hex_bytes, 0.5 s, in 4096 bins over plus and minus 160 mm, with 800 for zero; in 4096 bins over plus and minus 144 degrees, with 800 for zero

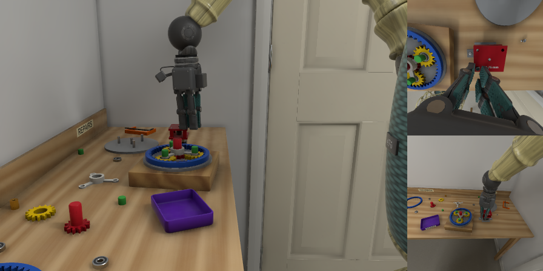R -37 202 922, 4 100 -1, 33 0 94, 13. Camera 295, 0 25 97, 100 0 0

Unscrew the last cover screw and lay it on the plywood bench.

87775180582F7FEB94E11
